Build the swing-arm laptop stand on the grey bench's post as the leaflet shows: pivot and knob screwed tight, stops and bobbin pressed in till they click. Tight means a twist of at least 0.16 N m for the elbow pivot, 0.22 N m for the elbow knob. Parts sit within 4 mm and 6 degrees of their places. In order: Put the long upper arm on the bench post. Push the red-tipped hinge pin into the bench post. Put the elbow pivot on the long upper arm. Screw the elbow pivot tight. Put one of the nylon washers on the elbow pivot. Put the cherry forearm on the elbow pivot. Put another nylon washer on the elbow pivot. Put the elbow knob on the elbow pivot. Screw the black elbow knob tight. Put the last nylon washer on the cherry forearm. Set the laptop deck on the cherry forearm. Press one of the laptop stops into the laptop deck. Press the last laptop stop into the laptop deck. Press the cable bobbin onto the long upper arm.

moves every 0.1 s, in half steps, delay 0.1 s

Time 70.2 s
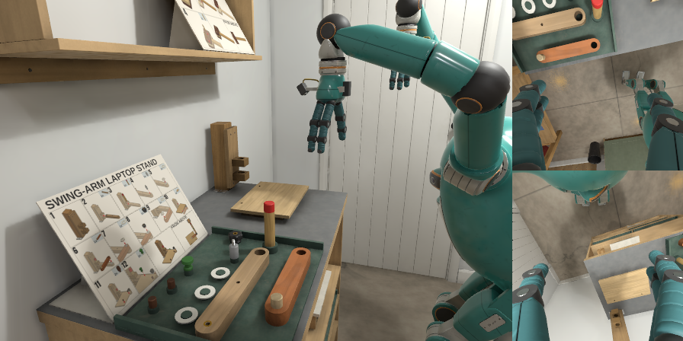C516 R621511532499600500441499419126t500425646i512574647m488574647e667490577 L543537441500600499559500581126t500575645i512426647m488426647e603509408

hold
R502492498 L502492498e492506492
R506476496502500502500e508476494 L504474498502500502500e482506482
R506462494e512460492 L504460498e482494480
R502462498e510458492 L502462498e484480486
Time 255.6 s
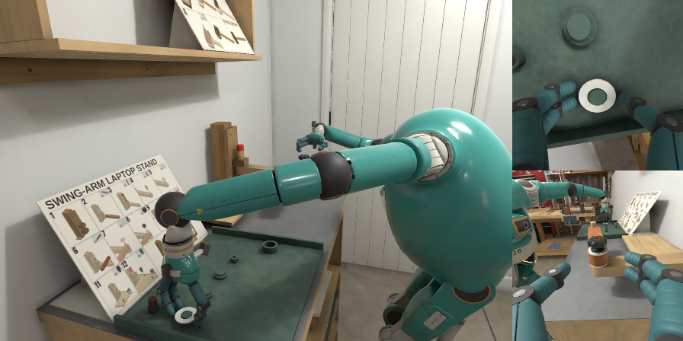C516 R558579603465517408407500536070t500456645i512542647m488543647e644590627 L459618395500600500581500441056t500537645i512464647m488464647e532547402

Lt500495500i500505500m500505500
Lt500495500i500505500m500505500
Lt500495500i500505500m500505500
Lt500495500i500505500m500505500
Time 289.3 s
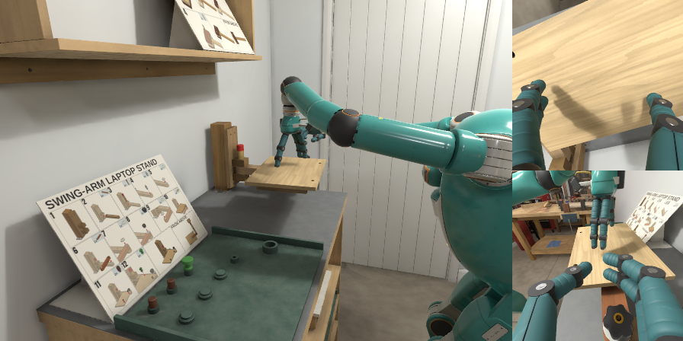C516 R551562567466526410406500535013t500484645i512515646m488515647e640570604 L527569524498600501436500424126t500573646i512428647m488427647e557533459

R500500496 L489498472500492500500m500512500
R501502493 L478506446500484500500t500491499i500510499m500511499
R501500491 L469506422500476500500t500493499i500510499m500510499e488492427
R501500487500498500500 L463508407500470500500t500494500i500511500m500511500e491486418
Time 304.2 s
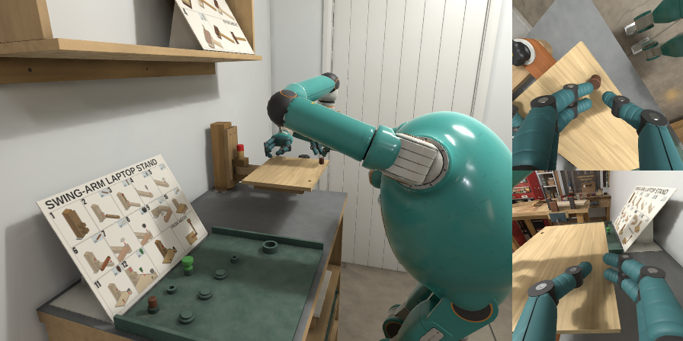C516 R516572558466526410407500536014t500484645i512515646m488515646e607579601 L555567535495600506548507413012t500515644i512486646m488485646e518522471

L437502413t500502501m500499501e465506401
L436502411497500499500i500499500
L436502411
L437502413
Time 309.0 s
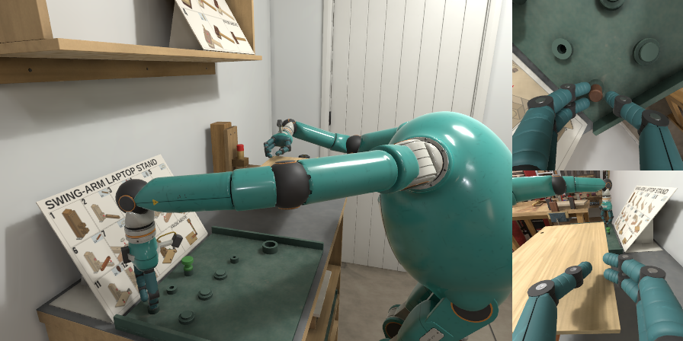C516 R516572558466526410407501536014t500484645i512515646m488515646e607579602 L439613402500600500549500413016t500517646i512484647m488483646e513550400

Lt500495500i500505500m500505500
Lt500499500i500503500m500505500
Li500500499m500505500
Li500500499m500502500
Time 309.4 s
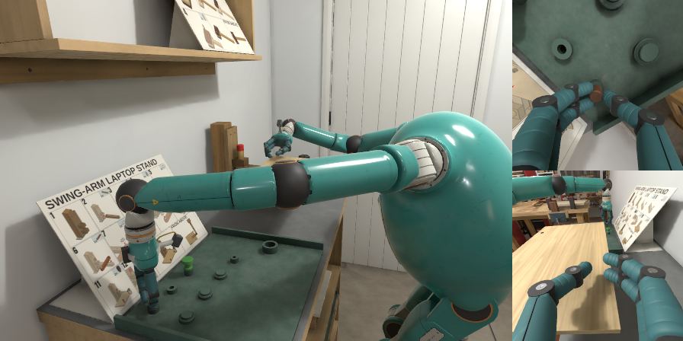C516 R516572558466526410407501536014t500484645i512515646m488515646e607579602 L439613402500600500549500413011t500515646i512486647m488488647e513550400

Lt500487495i500510497m500507497
Lt500478490i500517494m500512494
Lt500478489i500518493m500514493
Li500518492m500514493
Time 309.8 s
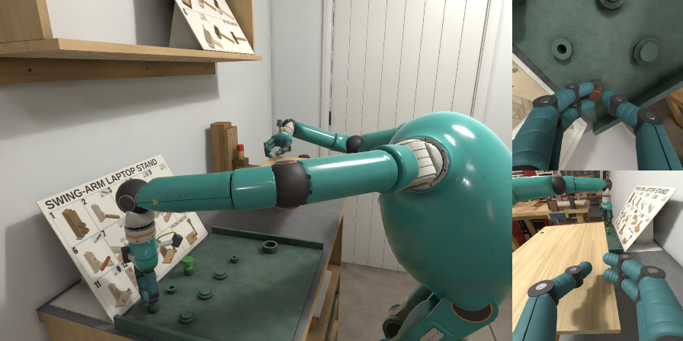C516 R516572558466526410407501536014t500484645i512515646m488515646e607579602 L439613402500600500549500413006t500511645i512487647m488490646e513550400

Li500519492
Lm500513494
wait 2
L500488500
L500474500
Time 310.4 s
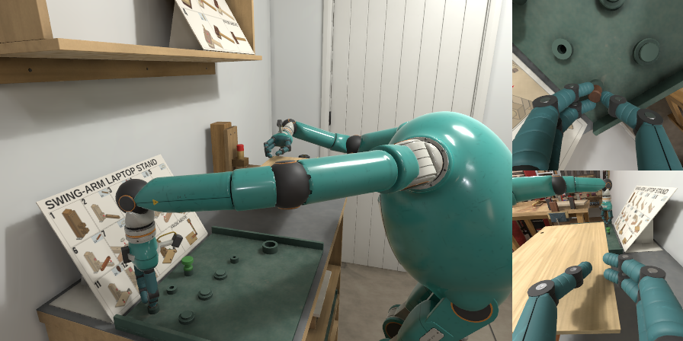C516 R516572558466526410407501536014t500484645i512515646m488515646e607579602 L439613402500600500549500413005t500511645i512487647m488491646e513550400

R502500499 L504458503
L508452507
L518448518
R502500499 L532452533
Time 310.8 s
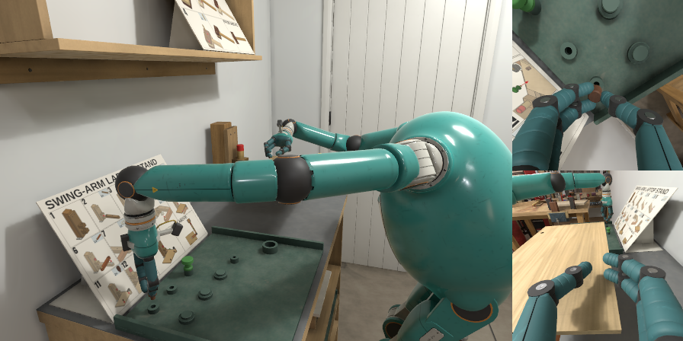C516 R516572558466526410407501536014t500484645i512515646m488515646e607580602 L440604403500600500549500413005t500511645i512487647m488491646e515545398

L551454549e532460456
L563456561500500500500t500480490i500520491m500514494e535460458
L567456565e533464466
R502498499 L566454566t500477488i500523490m500516493e529474473
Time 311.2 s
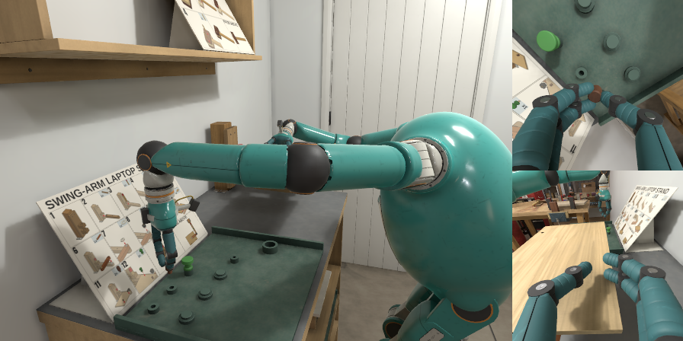C516 R516572558466526410407500536014t500484645i512515646m488515646e607579602 L452594415499600500549500413005t500511645i512487647m488491646e522537389

L568458567502500499500t500475486i500525488m500518492e520480481
R503502501 L568460567t500474485i500525487m500519491
R504500500 L566456568m500518491
L566456568500500500500i500525487
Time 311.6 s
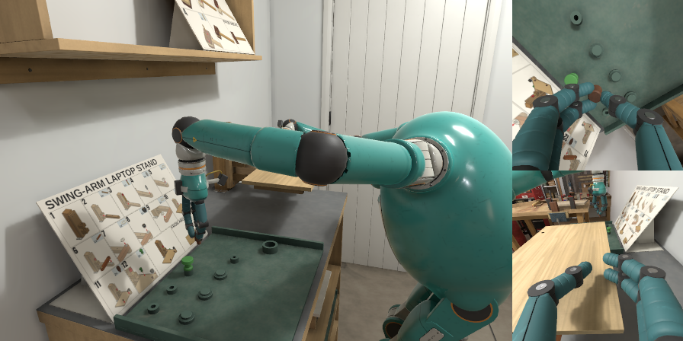C516 R517572558466526410407501536014t500484645i512515646m488515646e608580602 L467585430499600500549500413005t500511645i512487647m488492646e526533386

R502500499 L568456567
R504500498 L568456567
R504500498501500502500 L566458568502500499500
R504500498 L568460567
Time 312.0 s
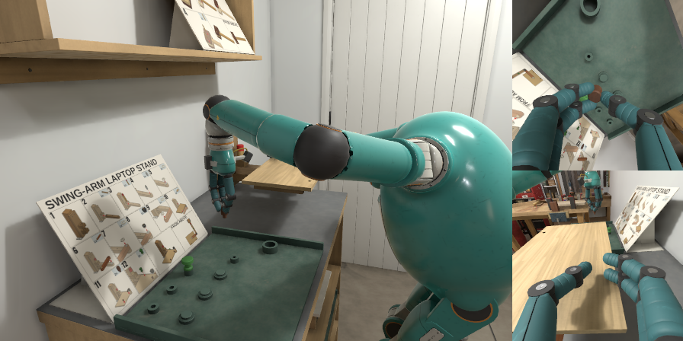C516 R518572557466526410407501536014t500484645i512515646m488515646e608580602 L480576443499600500549500413005t500511645i512487647m488492646e526531386

L570462566t500476486i500524488m500516492
R502500499 L573466567t500475486m500517492e483488528
R503500501 L575472568502500499500t500474485i500525487m500518491
R504500500 L577478567
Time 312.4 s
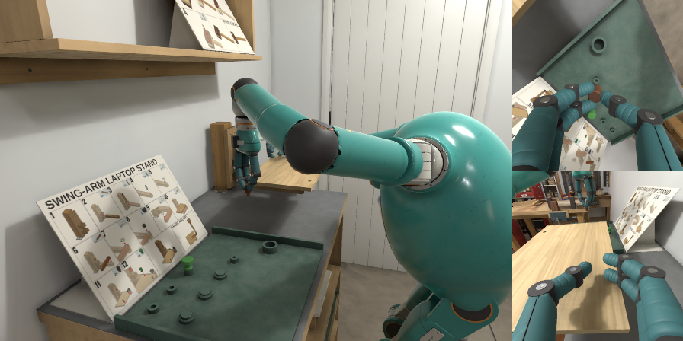C516 R518572557465526410407500536014t500484645i512515646m488515646e609581602 L495568458499600500549501413005t500511645i512487647m488492646e522530392

L578486564500500500500t500476487i500523488m500516492
L583492564t500477488i500523489m500515493
R502500499 L583498562502500499500t500480490i500520490m500512494
L583502562t500482491i500519491m500511495
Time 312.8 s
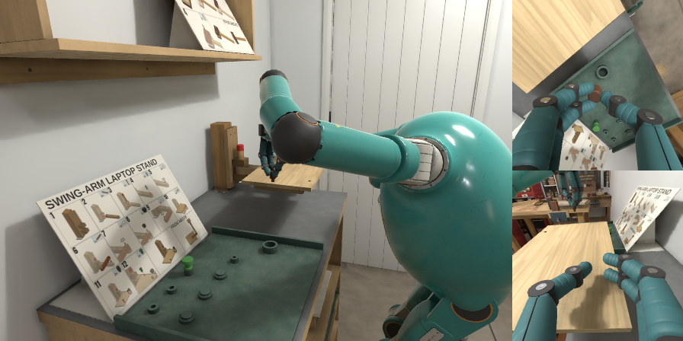C516 R519572557465526410407500536014t500484645i512515646m488515646e610581603 L515565474498600500549501413005t500511645i512487647m488492646e515528405

L585504561502500499500e478486569
L582504558e481484574
R502502499 L568508547t500480490i500521490m500513494e487486564
L553514536t500481491i500520491m500512495
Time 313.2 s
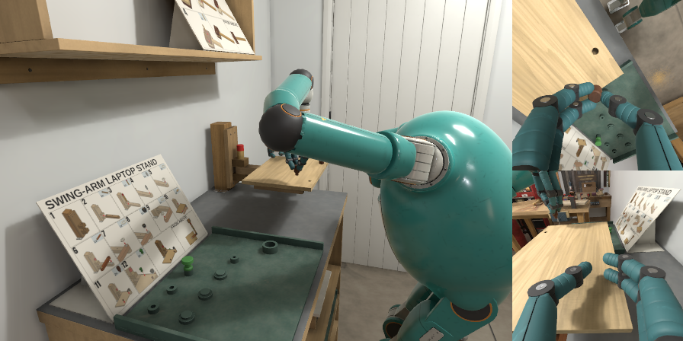C516 R519572557466526410407500536014t500484645i512515646m488515646e610581603 L533566487498600500549501413005t500511645i512487647m488491646e511525420

L530514521t500480490m500513494
L511520508t500481491m500512495
L501514502
hold
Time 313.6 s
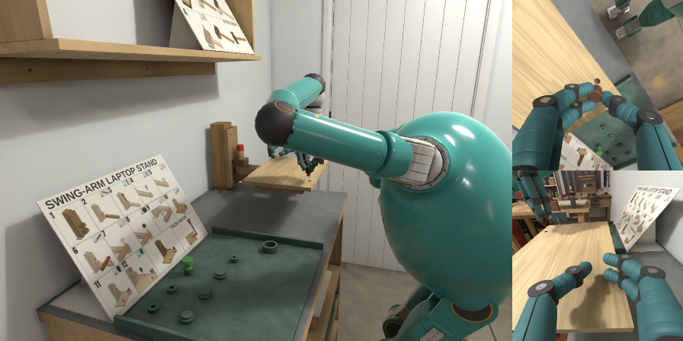C516 R519572557465526410407500536014t500484645i512515646m488515646e610581603 L538569491499600501549501413005t500511645i512487647m488491646e510525424

L500500500
hold
L500500500501500502500
L500502500
L502504499503500501500
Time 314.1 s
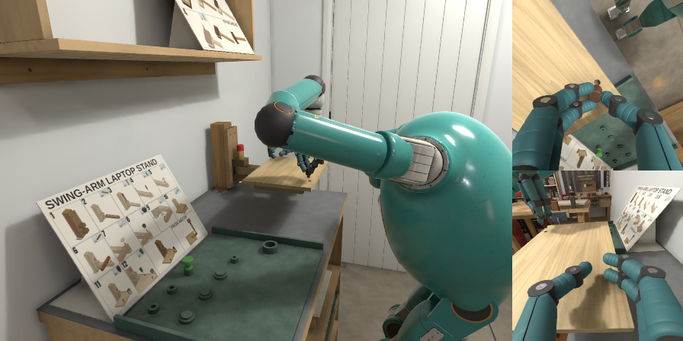C516 R519572557465526410407500536014t500484645i512515646m488515646e610581603 L538569491498600501549502413005t500512645i512487647m488491646e510525424

L504506498505500502500
R502500499 L504506498506500504500
L504506498504500505500
L504508500504500503500
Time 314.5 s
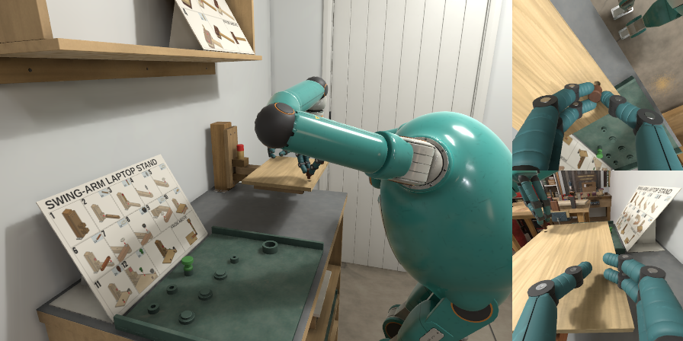C516 R519572557465526410407500536014t500484645i512515646m488515646e610581603 L539570491497600504549505413005t500512645i512487647m488491646e510526423

R501502502 L503508501
L500506500
R500502500 L500506500
L500508500
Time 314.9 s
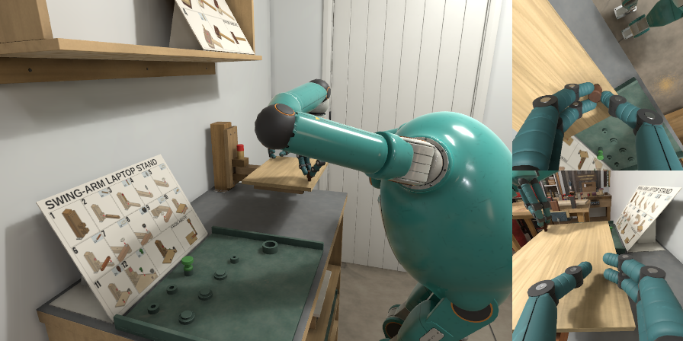C516 R519573557465526410407500536014t500484645i512515646m488515646e610581603 L539572491495600506549507413005t500512645i512487647m488491646e510526422

R500502500 L500508500
R500504500 L500510500
R500504500 L500510500
R500504500 L500510500
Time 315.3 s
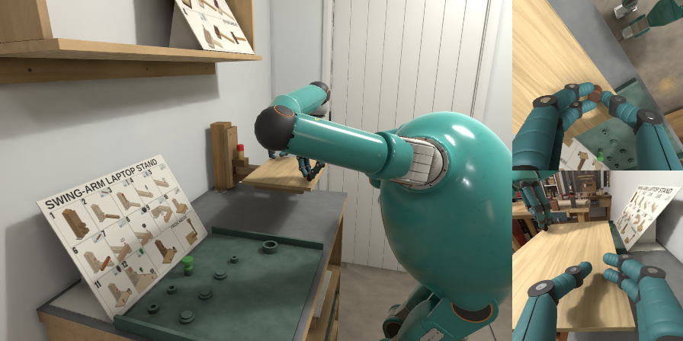C516 R519573557465526410407500536014t500484645i512515646m488515646e610582603 L539574491495600505549507413005t500512645i512487647m488491646e510527422

L500510500
R500504500 L500512500t500479489i500522489m500514493
R500506500499498498500 L498516501t500476487i500524488m500516492
R498508501m500500501 L498518501t500474485i500526487m500518491
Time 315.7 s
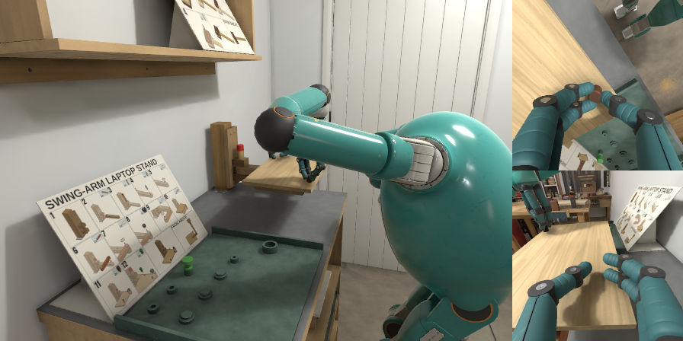C516 R520573557465526410407499536014t500484645i512515646m488515646e610582603 L540575491495600506549507413005t500512645i512488647m488492646e510528422

R498510501m500499501 L498518501m500517492
R498512501 L498516501
hold
R498512501
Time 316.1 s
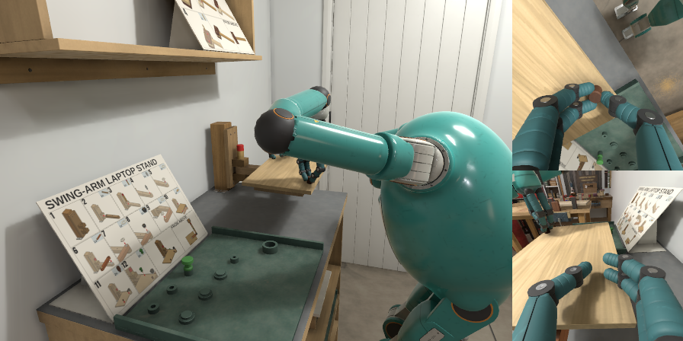C516 R520573557466525409406499535014t500484645i512515646m488515647e610582602 L540577491495600506549508413004t500511645i512488646m488492645e510529422

Lt500473484i500523489m500518490
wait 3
R500508500 L499508503t500478488i500519491m500515493
R500506500 L499504503t500491497i500508498m500506498
R498502501m500499500 L498498501t500501500i500499500m500499500
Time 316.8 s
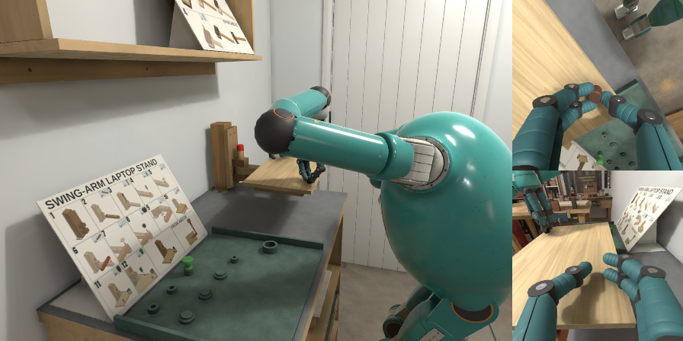C516 R520573557466525409406499535014t500484645i512515646m488515647e610582603 L540576491495600506549508413005t500511645i512487646m488492645e510528422

R497496499 L498494501t500502500i500498500m500498500
R499494498 L498492501t500502500i500497500m500497500
R500492500 L500490500t500502500m500497500
R500494500
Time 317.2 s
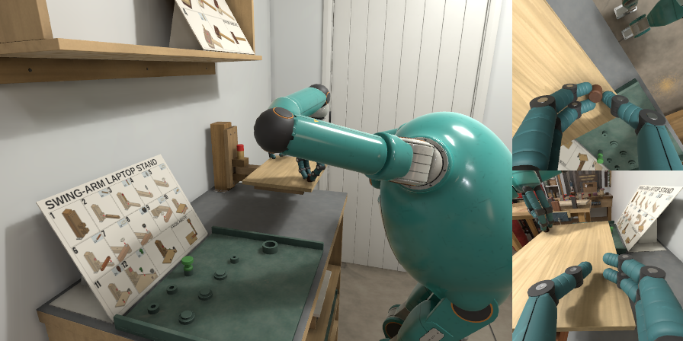C516 R519573557466526409406500535013t500484645i512515646m488514647e610581603 L539575491495600506549507413011t500514645i512484647m488489645e510528422

Rm500501500 Lm500498500
hold
Li500501499
L500498500m500501500
R500500500 L500488500m500501500
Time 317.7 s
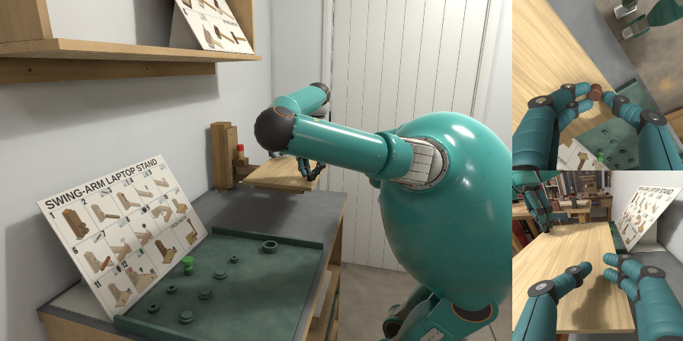C516 R519572557466526409406500535014t500484645i512515646m488515647e609581603 L539574491495600505549507413014t500515645i512483647m488487645e510527422

R500498500 L497476499
R500494500 L488466490m500499500
R500492500 L474464479t500501500m500498501
R500490500 L450478462m500497501
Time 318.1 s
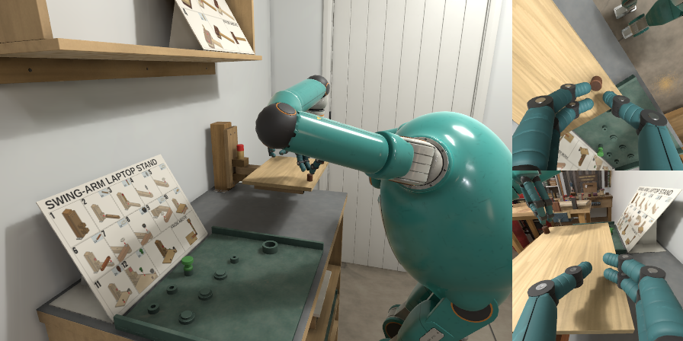C516 R519571557466526409406500535014t500484645i512515646m488515647e609580603 L537567489495600506549507413013t500516645i512483646m488487646e511525419

R500488500 L429496446497500499500t500502500m500497501
R500484500 L417504436
R501480502 L417506436497500499500
R504480505 L419508439497500499500e530508434
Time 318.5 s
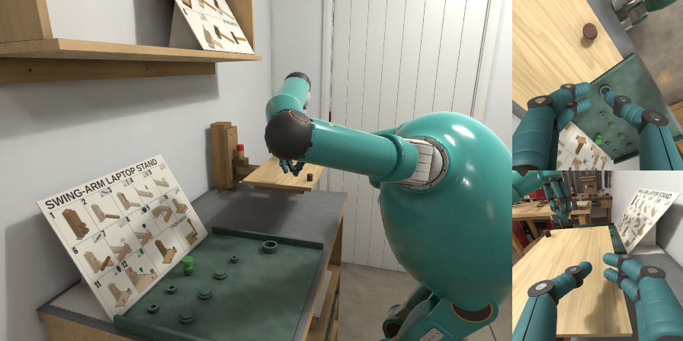C516 R520567557466526409406500535014t500484645i512515646m488515647e609579603 L520567476496600505549506413017t500517645i512483646m488484646e517528402

R510482511502500499500 L416514441497500499500t500505500i500496500m500495500e532502442
R517490516504500500500 L415522444497500499500t500513500i500487500m500486500
R520500519506500499500 L414530446t500514500i500486500m500486500
R521508521505502497500e526490516 L416536450497500499500
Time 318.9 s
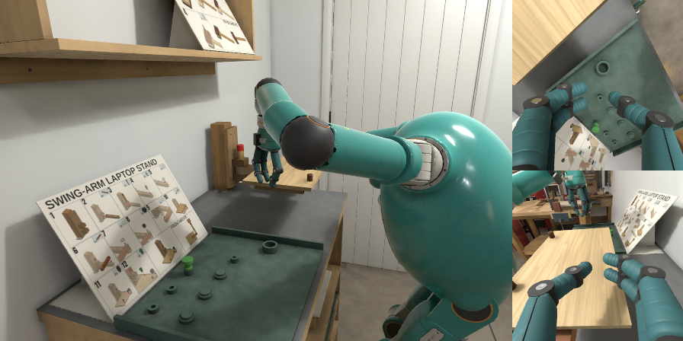C516 R522565559466528410406500535014t500484645i512515646m488515647e610577605 L504570464498600504549504413032t500526645i512476646m488476647e521529393

R521510521505502497500e525492515 L415540454t500504500
R521510521505500497500 L417546458497500499500
R520510517 L418550460
R516508514504500498500 L418550460
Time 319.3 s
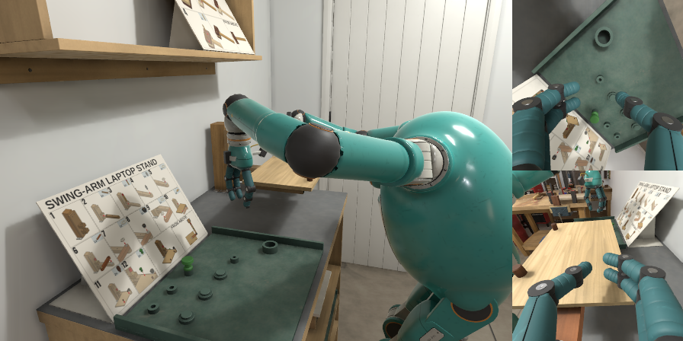C516 R527567564466532412407500536014t500484645i512515646m488515647e615576607 L486580454499600502549502413046t500532645i512469646m488469647e523532390

R515508513 L419548462498500501500
R512506512504500498500 L419548462497500499500
R510506511 L420550463
R508504507 L424546463498500501500
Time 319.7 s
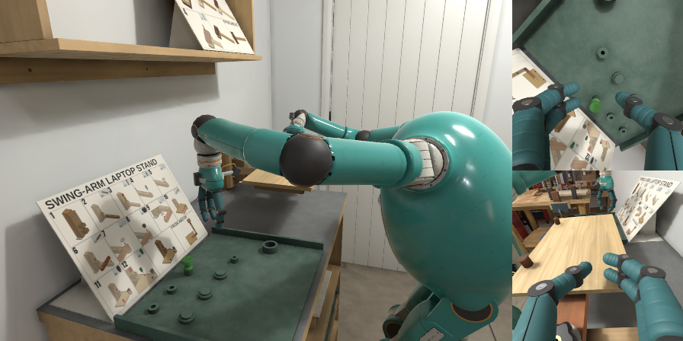C516 R530568567466535413407500536014t500484645i512515646m488515647e619575609 L466591444500600501549501413046t500532645i512469646m488469647e519538393

R507504505502500499500 L436540469498500501500
R504502505 L454530478
L471518487
R501500502 L488508495
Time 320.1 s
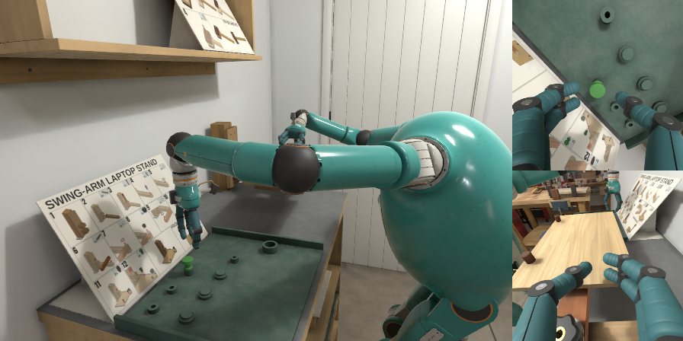C516 R531569568466536413407500536014t500484645i512515646m488515647e620575610 L455598438500600501549500413046t500532645i512469646m488469647e516542397

L497502499
hold
L500500500500500500500
L500502500t500497500i500503500m500503500
L496512497t500495499m500504499
